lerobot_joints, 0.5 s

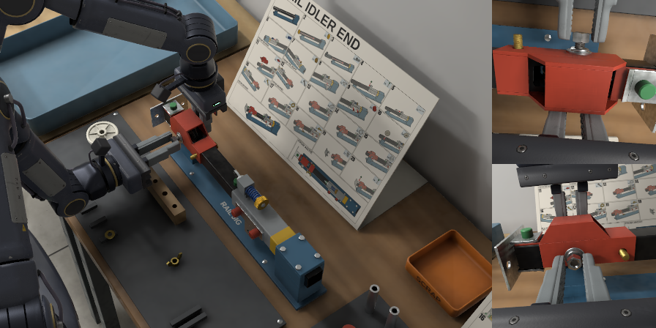R joints -72 78 -24 111 -118 71 -3, 481 86 72, 100 1 -3, 1 -100 0, 19. L joints -16 48 0 75 -22 64 27, 556 85 78, 0 0 -100, 0 100 0, 13. Torso joints 506. Base. Camera 54 -800 1206, 36 52 -78, 82 -57 0
{"right_j1.pos": -71.8, "right_j2.pos": 77.7, "right_j3.pos": -23.5, "right_j4.pos": 111.4, "right_j5.pos": -118.1, "right_j6.pos": 70.8, "right_j7.pos": -2.8, "right_grip.pos": 17, "left_j1.pos": -16.1, "left_j2.pos": 48.3, "left_j3.pos": 0.3, "left_j4.pos": 74.7, "left_j5.pos": -21.7, "left_j6.pos": 64.3, "left_j7.pos": 27.3, "left_grip.pos": 12, "t1.pos": 506.1, "forward.pos": 0.0, "left.pos": 0.0, "turn_left.pos": 0.0}

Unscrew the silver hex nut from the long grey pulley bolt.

{"right_j1.pos": -72.7, "right_j2.pos": 77.7, "right_j3.pos": -24.1, "right_j4.pos": 111.7, "right_j5.pos": -117.7, "right_j6.pos": 70.2, "right_j7.pos": -2.5, "right_grip.pos": 0, "left_j1.pos": -16.1, "left_j2.pos": 48.3, "left_j3.pos": 0.3, "left_j4.pos": 74.6, "left_j5.pos": -21.8, "left_j6.pos": 64.6, "left_j7.pos": 27.2, "left_grip.pos": 0, "t1.pos": 505.1, "forward.pos": 0.0, "left.pos": -0.1, "turn_left.pos": 0.0}
